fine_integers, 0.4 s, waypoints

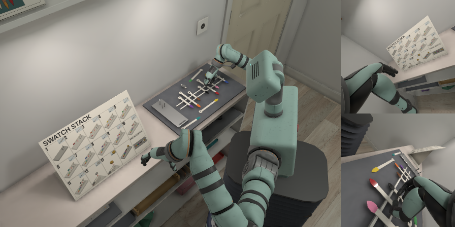R 382 -388 43, 5 -3 -100, 50 87 0, 5, tips 15 27 90, 15 52 92, 5 36 62. L 420 356 329, 0 0 -100, -100 0 0, 81, tips 13 10 103, 18 -89 104, 3 -90 105. Base. Camera 235 859 1184, 19 -64 -75, -96 -29 0
38178,-38844,4267,7956,29803,-251,495,1469,2684,9037,1478,5238,9164,521,3641,6223,41994,35578,32933,22208,-22204,-5,8060,1268,1033,10331,1783,-8903,10426,347,-8952,10525,0,0,0

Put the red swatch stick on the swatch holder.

38153,-38818,1732,8081,29775,-259,506,1478,2669,9041,1451,5263,9171,516,3648,6320,41996,35560,32925,22208,-22204,-17,8060,1268,1033,10331,1783,-8903,10426,347,-8952,10525,11,15,3
